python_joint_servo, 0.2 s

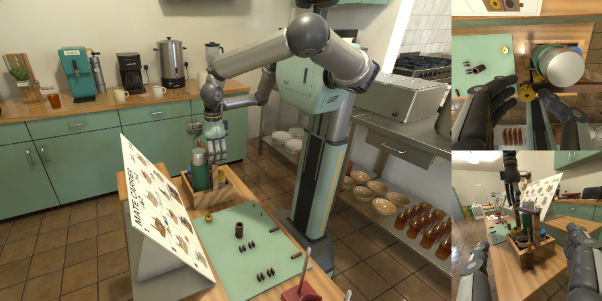R joints -21 36 13 111 -53 28 115, 449 -198 188, 50 87 -3, 87 -50 -1, 126, tips 0 -75 145, 23 74 147, 0 74 147, -23 74 147. L joints 116 16 -123 94 -63 24 -111, 554 88 233, -1 0 -100, -12 -99 0, 39, tips 0 29 145, 23 -23 146, 0 -28 147, -23 -24 146. Torso joints 773. Base. Camera 851 810 682, -38 -79 -48, -90 43 0
right.servo_j([-0.361, 0.621, 0.226, 1.942, -0.927, 0.482, 2.009])
right.gripper.move(0.126)
right.move_thumb(0.000, -0.075, 0.145)
right.move_index(0.023, 0.074, 0.147)
right.move_middle(0.000, 0.074, 0.147)
right.move_ring(-0.023, 0.074, 0.147)
left.servo_j([2.028, 0.279, -2.148, 1.637, -1.098, 0.413, -1.929])
left.gripper.move(0.039)
left.move_thumb(0.000, 0.029, 0.145)
left.move_index(0.023, -0.023, 0.146)
left.move_middle(0.000, -0.028, 0.147)
left.move_ring(-0.023, -0.024, 0.146)
torso.move(0.773)
base.move(0.000, 0.000, 0.000)

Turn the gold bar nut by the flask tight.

right.servo_j([-0.362, 0.621, 0.227, 1.941, -0.927, 0.483, 2.009])
left.servo_j([1.980, 0.303, -2.072, 1.627, -1.173, 0.372, -1.505])
left.gripper.move(0.037)
left.move_thumb(0.000, 0.028, 0.145)
left.move_index(0.023, -0.025, 0.146)
left.move_middle(0.000, -0.027, 0.147)
left.move_ring(-0.023, -0.025, 0.147)
